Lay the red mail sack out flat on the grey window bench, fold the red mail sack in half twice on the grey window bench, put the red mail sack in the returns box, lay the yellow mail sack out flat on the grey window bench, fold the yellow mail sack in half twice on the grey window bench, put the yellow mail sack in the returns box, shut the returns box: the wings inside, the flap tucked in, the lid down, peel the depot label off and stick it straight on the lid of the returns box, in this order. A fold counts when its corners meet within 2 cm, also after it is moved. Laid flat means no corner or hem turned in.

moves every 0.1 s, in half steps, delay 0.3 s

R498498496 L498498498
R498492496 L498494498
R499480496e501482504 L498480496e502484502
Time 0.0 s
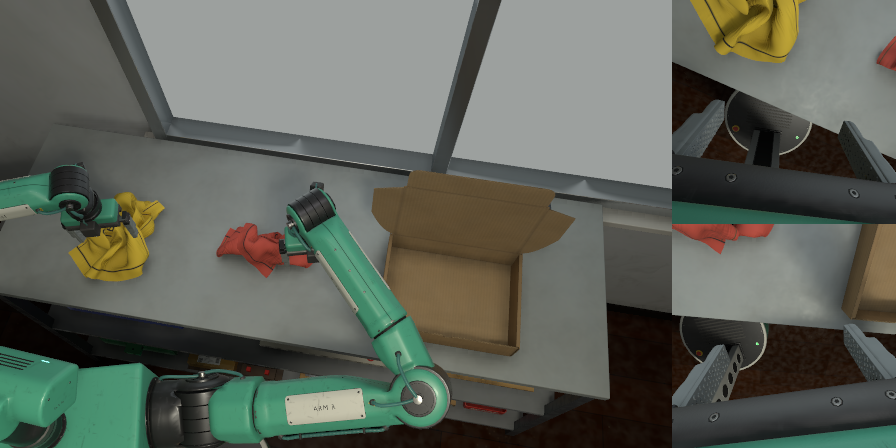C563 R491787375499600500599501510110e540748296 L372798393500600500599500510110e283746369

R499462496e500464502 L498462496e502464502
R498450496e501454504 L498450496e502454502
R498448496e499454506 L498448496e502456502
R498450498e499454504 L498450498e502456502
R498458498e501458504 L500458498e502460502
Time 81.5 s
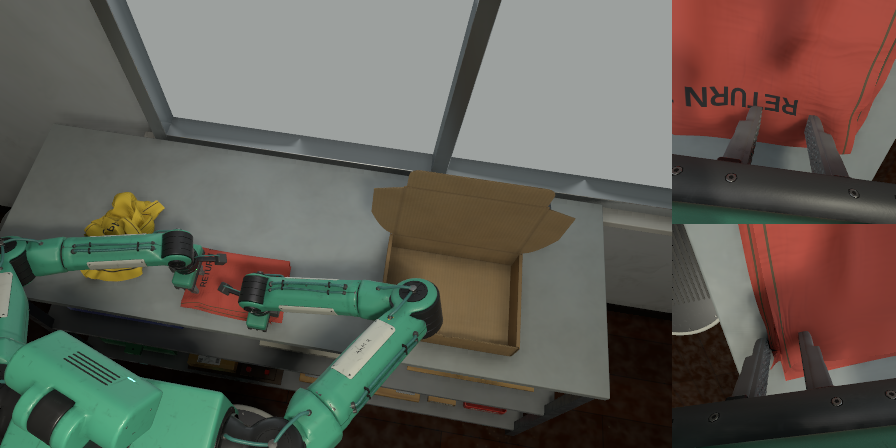C563 R458862364500600504517496598028e544778343 L410862390500600500483500401042e319798376

R504442498500504500500 L501452496
R514432498498514500500 L507448491500496500500
R530426500498526500504 L514452486500490500497
R553426501498542500500e547458460 L525456477500484500500
R569428501496554502506e555456444 L534462469500480500496
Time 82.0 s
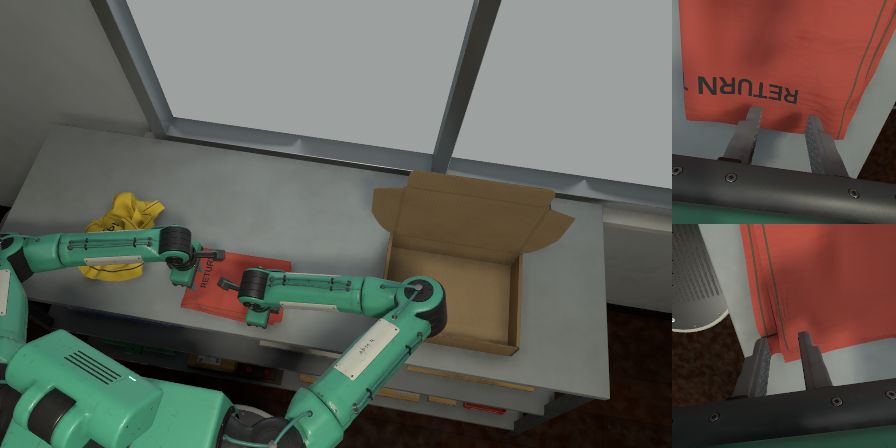C563 R460851364500600503522497598028e547772342 L411853389500600500485500401042e319795378

R577430500496560502500 L538466467500478500500
R579430500496564501506 L540468467500476500496
R575434502496564501500 L544474464500476500500
R571440503498564500500 L548480464500478500500
R565448504498564500500 L552488465500478500500
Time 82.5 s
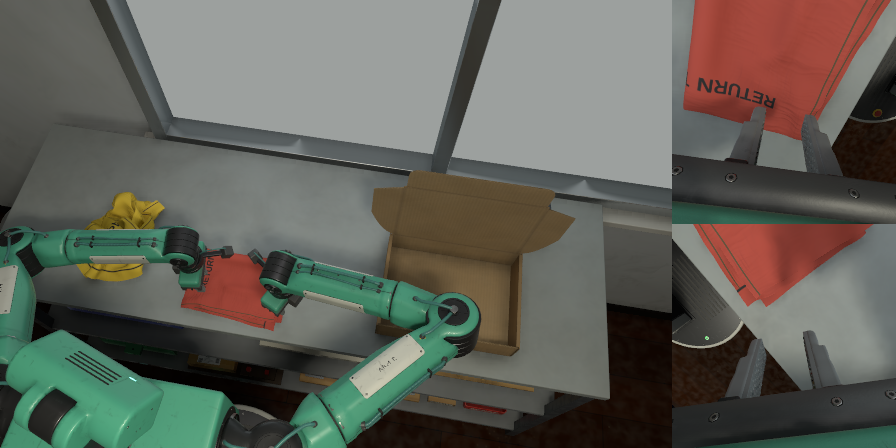C563 R478832365500600500566500575043e561761326 L420843382500600500503500400031e327795381

R561452504498564500500e524478451 L556492466500478500500
R559454506500564498500e520478455 L558494466500478500500e566506508
R557454505500564498500e519484457 L558496464500478500500
R553454505500564500500e517486459 L556496464500480500500
R551458505500564500500 L554500467500480500500
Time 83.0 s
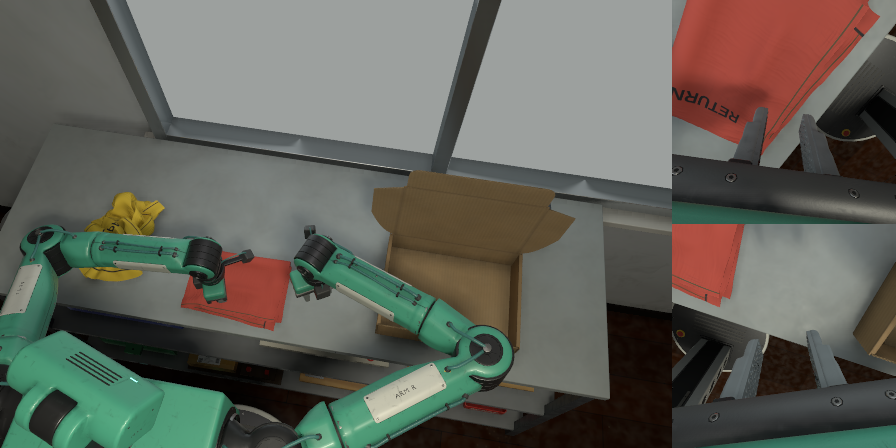C563 R496817366500600499597501524043e570755310 L435840373500600500525500403031e344797384

R543462504500564500500 L551502471502480500500e559492506
R537466503498564500500e505492479 L549504471504480499500e560482508
R531466504498564500500 L549504475504480501500e559492500
R527468505500564498500 L547506476504482501500
R525472503500560498500 L543506476504484501500
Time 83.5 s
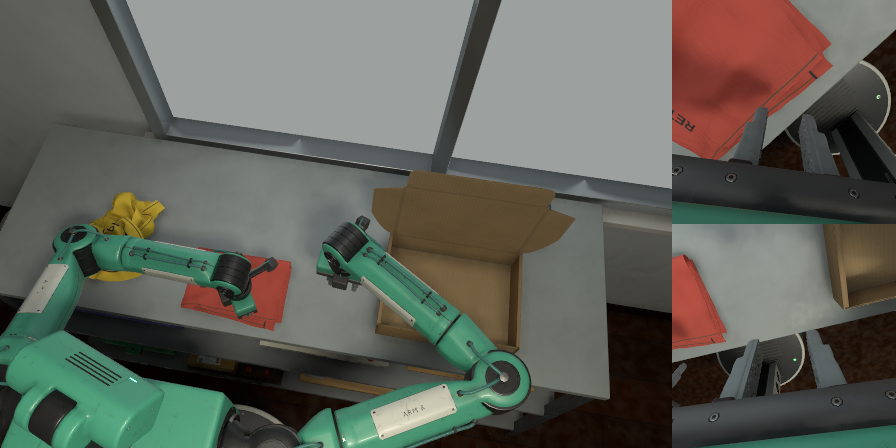C563 R510807368499600499593500464043e574753301 L450840364499600502543502410031e361797384

R523474503500554500500 L539504477504484501500
R516480502500540500500 L528504482502488500500
R510486501500526500500 L517502490502492500500
R502492500500514500500 L505500495
hold
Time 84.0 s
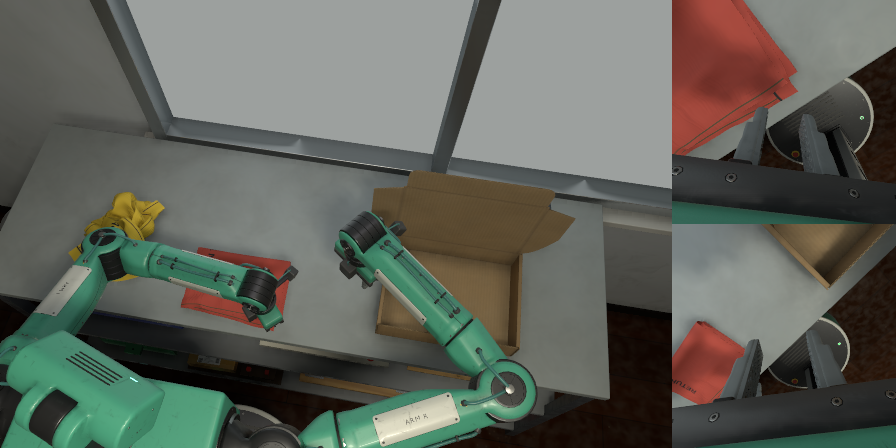C563 R517800369500600499562499422043e574751297 L462842359497600505556506417031e375798382

hold
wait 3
R496498499 L496498501
hold
hold
R496498499
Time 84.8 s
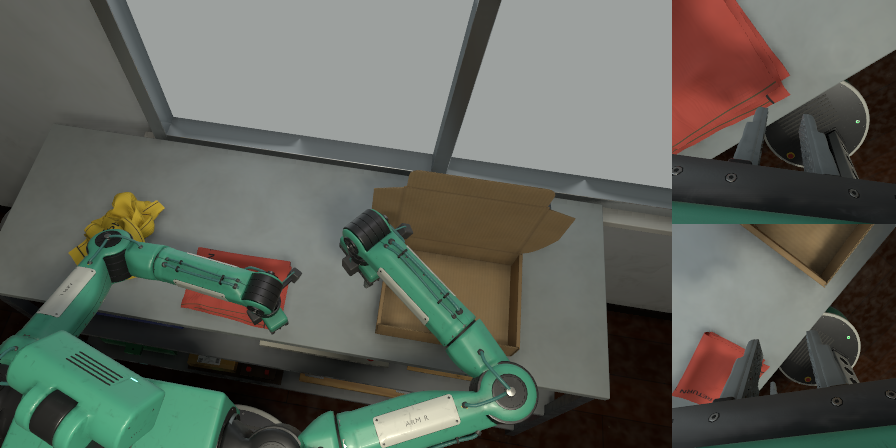C563 R517799370500600499557499418043e575751297 L462842358496600505557506418031e376798381

hold
L498500498
L498512496500496500500
L496526497500494500500
L494542497502492502500
L492554497502490502497
L494556499500492500500
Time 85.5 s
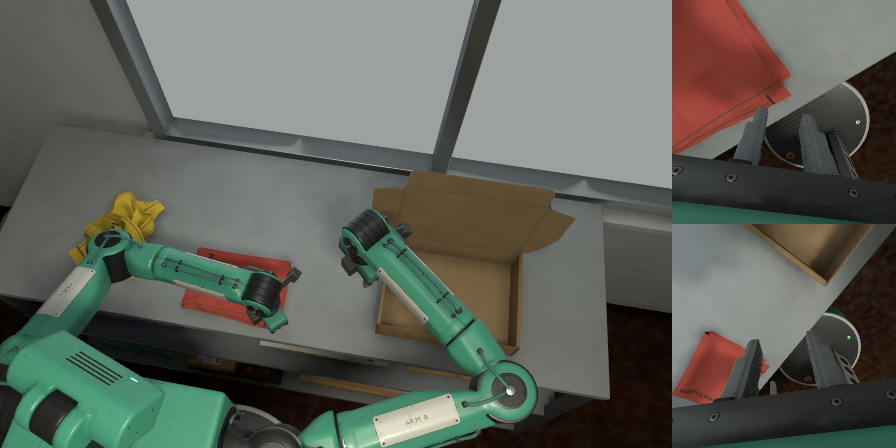C563 R517799370500600499557499418043e574751297 L462844358496600505559506419031e375800381

L494550501500494500500
L496534501
L496520499
hold
L498500498
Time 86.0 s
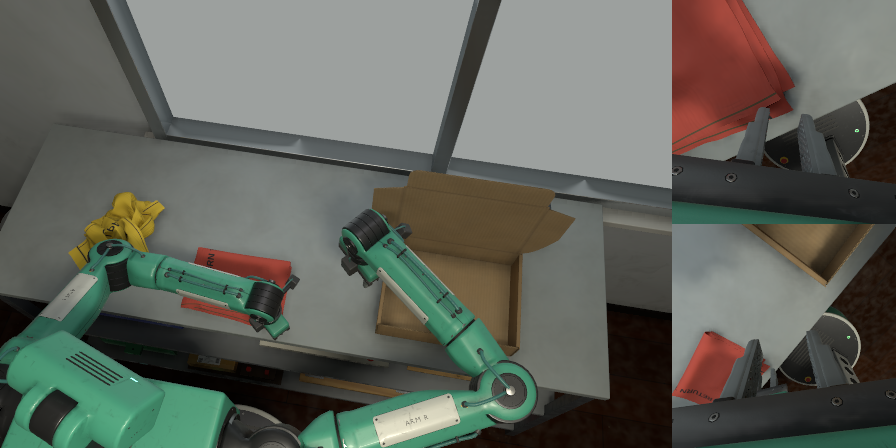C563 R517799370500600499557499418043e574751297 L461858359495600506564508424028e374806378

hold
hold
L498500500
L498504500
L498506498
L498506498
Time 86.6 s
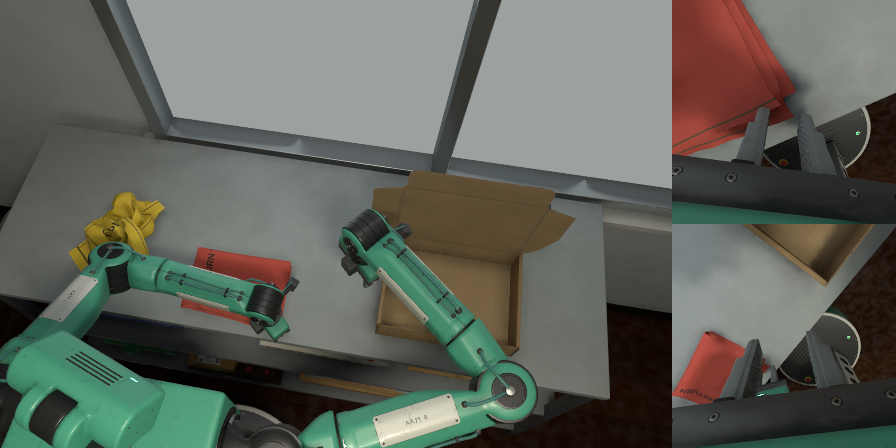C563 R517799370500600499557499418043e574751297 L461860359495600506564508424028e374807377

L498506498
L496506499
L496506499
R498498498 L498508498
hold
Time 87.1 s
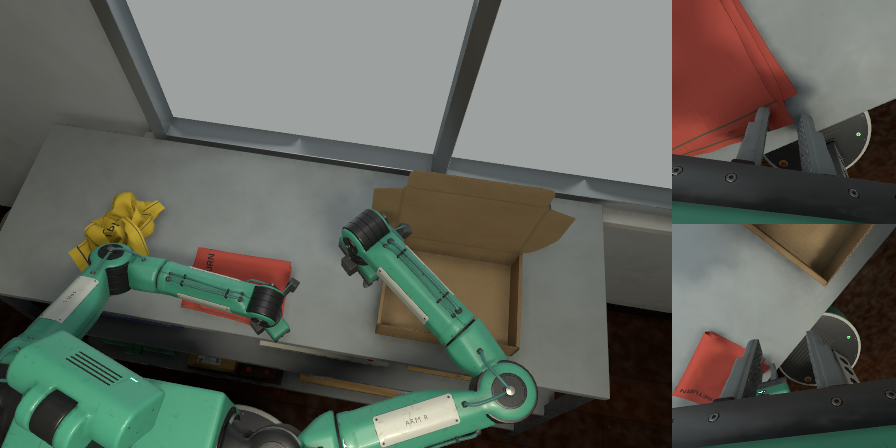C563 R517799370500600499557499418043e574751297 L461862359495600506564508424028e373808377

hold
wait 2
L496508499502500502500
L496508499504500503500
L498506498502500504500
hold
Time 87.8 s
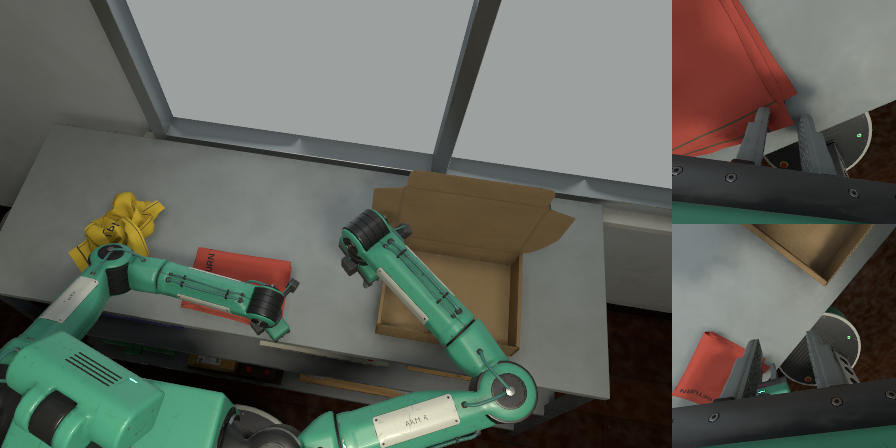C563 R517799370500600499557499418043e574751297 L461862359495600507564509424028e374808377

hold
L496506501500500500491
L492506503502500502500
L489506507504500503482
L489506507504500503500
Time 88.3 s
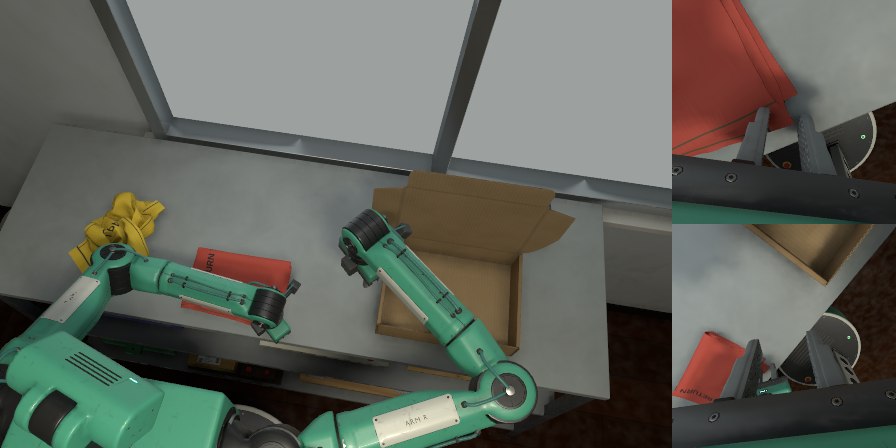C563 R517799370500600499557499418043e574751297 L461862359493599508564511424028e375807377

L491506507505500505495
L489504507505500505495
L491506505504500503500
hold
hold
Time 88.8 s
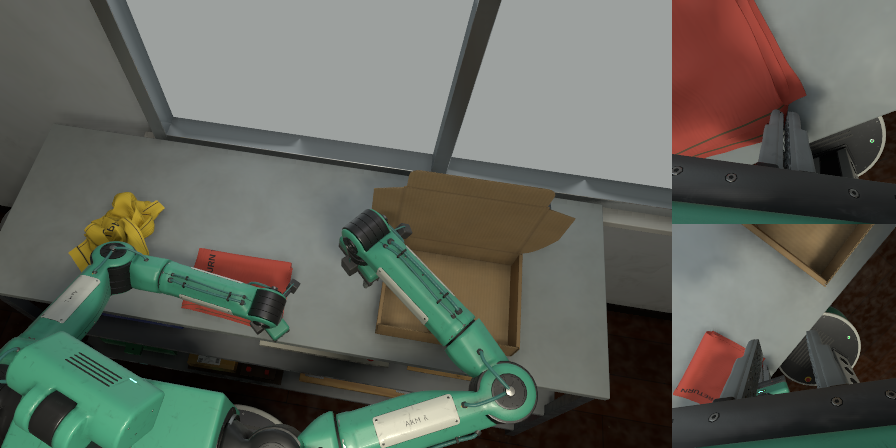C563 R517799370500600499557499418043e574751297 L459862361490599513563516424003e375806377

hold
R496488502501502504500 L494488503498500498500
R495476507501506510503 L493466507496504497500
R492458513502510516500 L493432511493508493500
R490442517505512522500 L492402515493510489500
R491434521504514528500e501488494 L491384521492512487500e472448530
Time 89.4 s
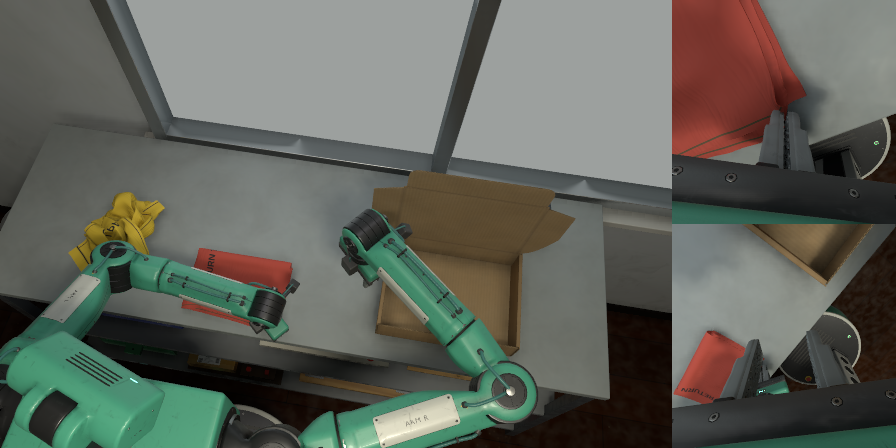C563 R517798370497600499556501417043e575751297 L458860362490599513563516424003e374805379

R491432523502516530504e499488496 L489380526493516489500e471414540
R491432525502516530500e498490500 L486382534495518493500e473406538
R493432523502516528500 L481384543499518494500e475424525
R495432521500516528500 L478386549501518496500e473408524
R495436521498514529500 L477390553504520499500e471396522
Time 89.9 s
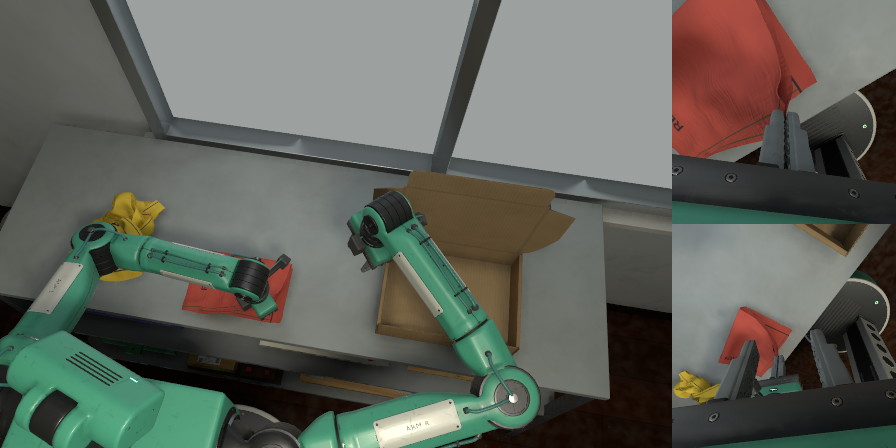C563 R515782376474597503543514411050e575748295 L456832368501600507554505416002e366787387

R495436521498512529500 L477388557506520499500e474412514
R495434521498514529500 L477388557506520499500e473410510
R493436521498514529500e496500515 L477392555506520499500e472404504
R489436522498512529500e496492517 L477390553506520499500e477418497
R479434523496512529500 L479386553508520499500e479418495
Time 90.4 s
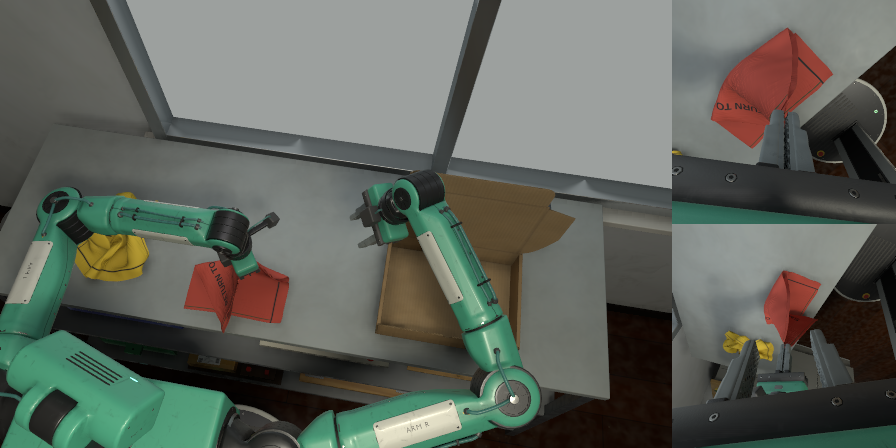C563 R515765383450586507525522406050e574746297 L451802383505599509538506408002e358762392

R471436524494512529500 L478390549508522501500e478412489
R465432527494512529500 L478382547508522501500e488420487
R461434527492510529500 L480384545506520501500e490422483
R457434528492510531500 L482386547508520499500e491418479
R455434528494510531500 L480386547508520499500e495426476
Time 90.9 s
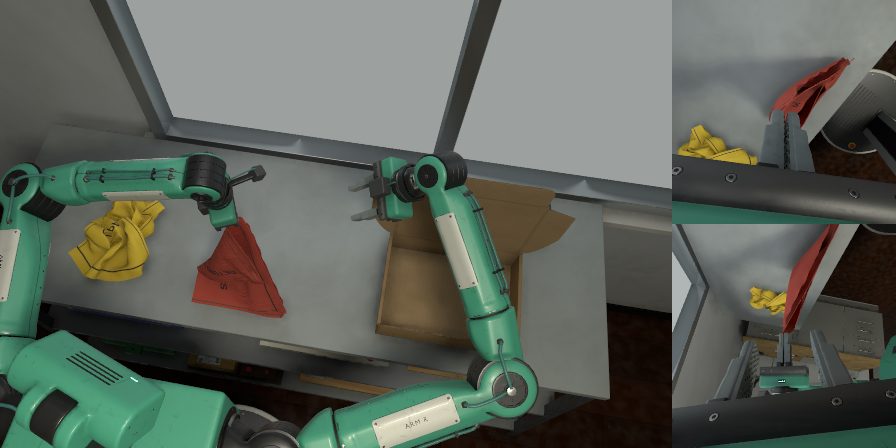C563 R510747390430570511507522403050e572744302 L446771398507599514519512403002e352738390

R449436529494510529500 L481390541508520501500e498426472
R435436531492508529500 L484392534508518501500e507432473
R417440531493506527500 L487400526506514499500e513448478
R401448533493506525500e470512564 L488412520506512499500e515450476
R391452532493504523500e462528578 L490416515506510501500e514444470
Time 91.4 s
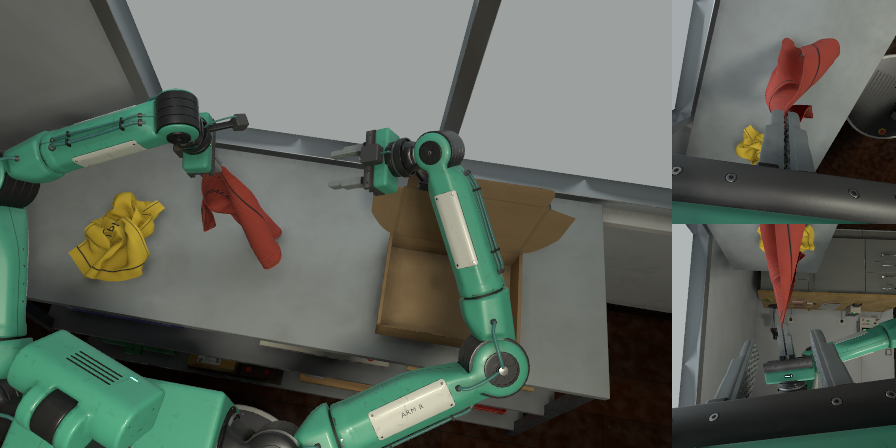C563 R498730399414549514492515401050e568742311 L442741411510598518500519402002e350717383

R389452533493504523500e454532583 L492416513506510499500e520450471
R393452530493504523500e453518573 L493420511506510499500
R403456527495504521500 L493428509506508499500
R426466520496504515500 L493444507504506499500
R451478512497502510500 L494464503
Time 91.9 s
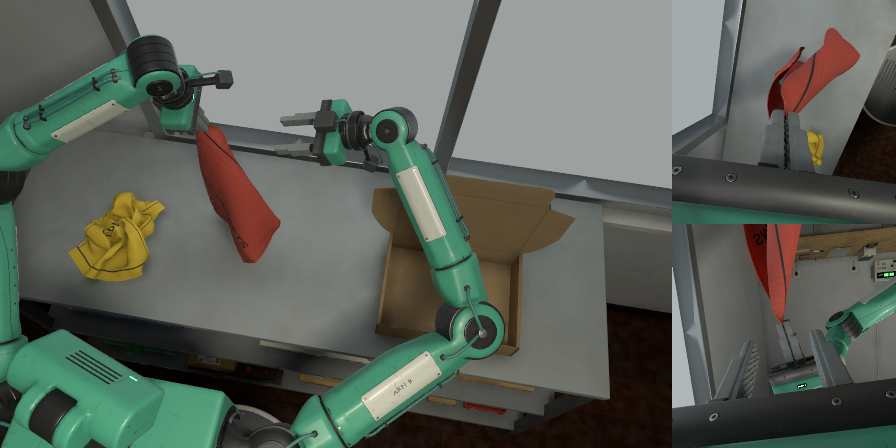C563 R471716409406530515485505401050e558746330 L440717416512597522489523403002e355704376

R476488505 L496482501502500500500
R492496499
hold
hold
hold
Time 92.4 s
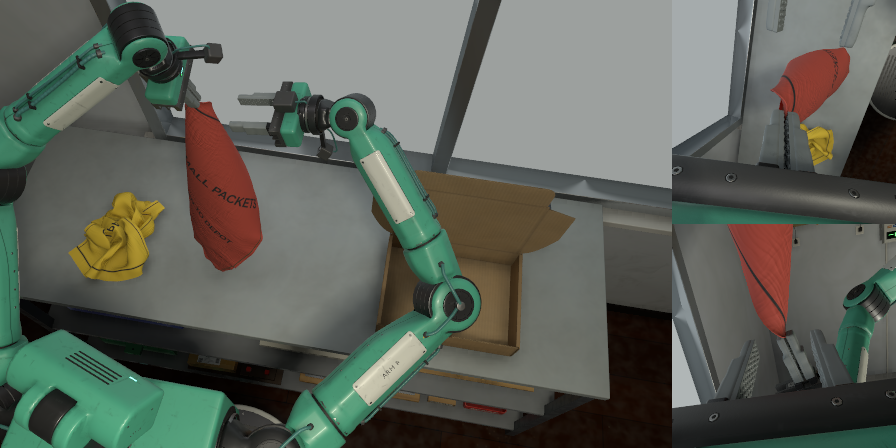C563 R457710413404521516483500401050e553745336 L439707418513596523486525404002e358700373

hold
hold
L496500497
hold
hold
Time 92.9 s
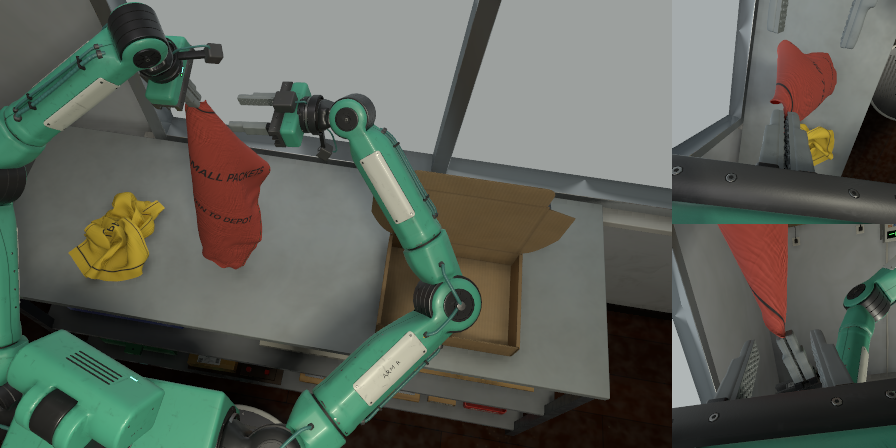C563 R457710413404521516483500401050e553745336 L439707418513596524486525404002e358700373

hold
hold
hold
hold
hold
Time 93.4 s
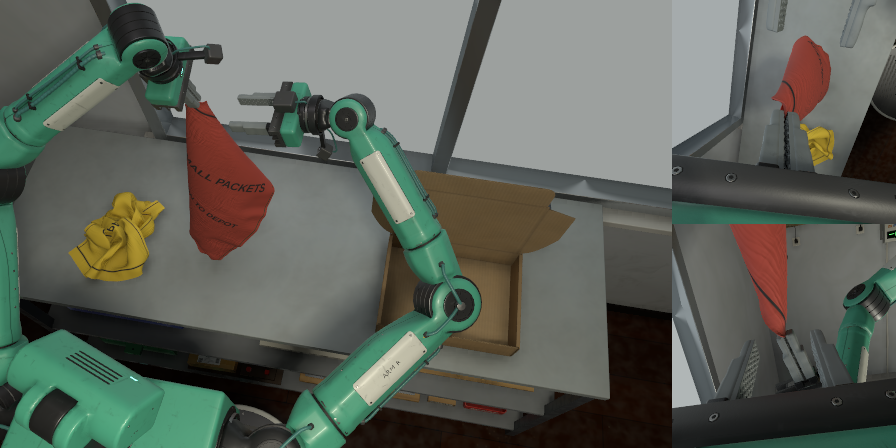C563 R457710413404521516483500401050e553745336 L439707418513596524486525404002e357701374

hold
hold
hold
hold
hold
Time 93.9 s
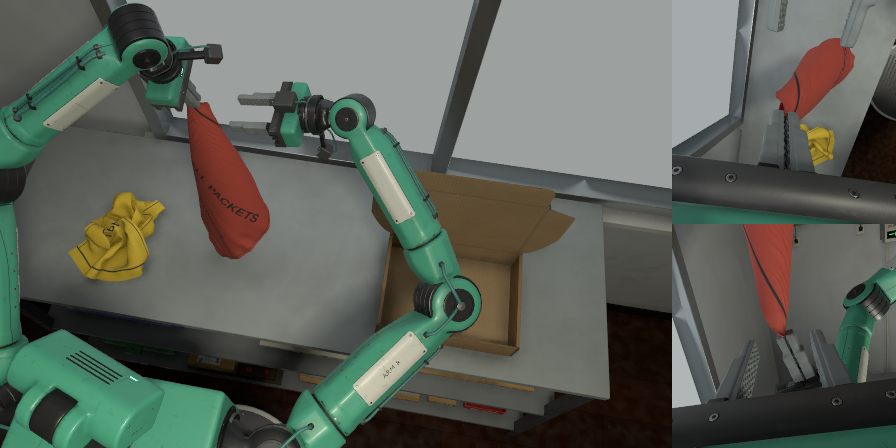C563 R457710413404521516483500401050e553745336 L439707418513596524486525404002e357701374

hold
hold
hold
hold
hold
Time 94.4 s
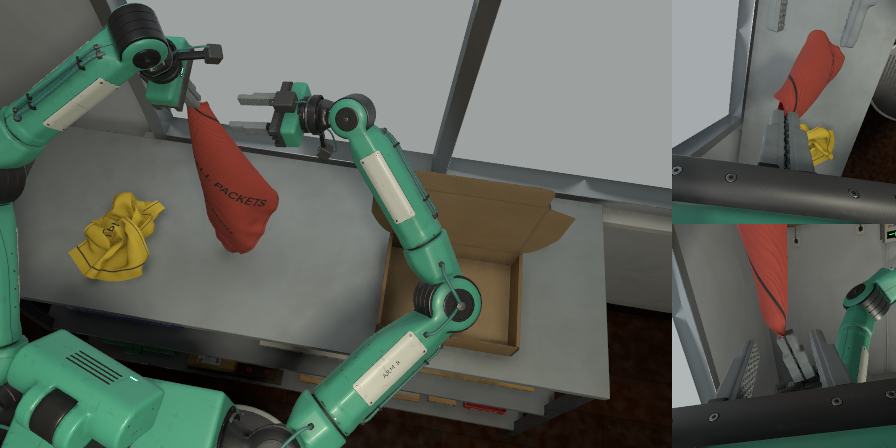C563 R457710413404521516483500401050e553745336 L439707418513596524486525404002e357701374

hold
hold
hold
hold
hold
